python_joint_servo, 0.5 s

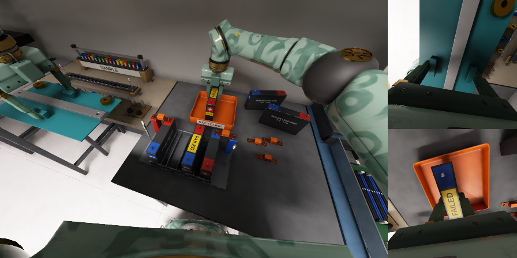R joints 104 4 -98 51 -115 104 25, 618 -49 96, 0 0 -100, -21 -98 0, 34. L joints 108 78 -78 109 150 -138 -19, 423 419 207, 0 0 -100, 97 -24 0, 99. Torso joints 277. Base. Head 4 53. Camera 167 6 453, 60 4 -80, 7 -100 0
right.servo_j([1.808, 0.074, -1.714, 0.883, -2.002, 1.818, 0.439])
right.gripper.move(0.034)
left.servo_j([1.886, 1.359, -1.367, 1.901, 2.622, -2.403, -0.338])
left.gripper.move(0.099)
torso.move(0.277)
base.move(0.000, 0.000, 0.000)
head.move(0.068, 0.925)

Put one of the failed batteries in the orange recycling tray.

right.servo_j([1.783, 0.075, -1.715, 0.887, -2.008, 1.794, 0.455])
right.gripper.move(0.000)
left.servo_j([1.889, 1.361, -1.366, 1.903, 2.626, -2.406, -0.335])
left.gripper.move(0.089)
